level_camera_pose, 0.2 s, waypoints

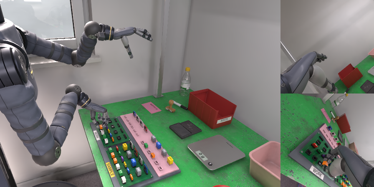R -182 617 818, 15 93 -33, 91 0 42, 8, tips 15 35 124, 24 58 125, 7 58 125, -10 43 56, -22 41 51. L 8 230 902, 66 74 13, -73 67 -15, 96, tips 15 12 123, 21 -106 124, 4 -106 125, -13 -107 122, -28 -104 102. Base. Camera 1421, 1 46 89, 100 -3 0
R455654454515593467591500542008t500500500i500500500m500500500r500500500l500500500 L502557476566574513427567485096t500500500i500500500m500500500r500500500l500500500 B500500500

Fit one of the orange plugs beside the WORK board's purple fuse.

R454657454512594469592501539000t503523490i498487495m499489495l501499501 L502558475565575514427566485096
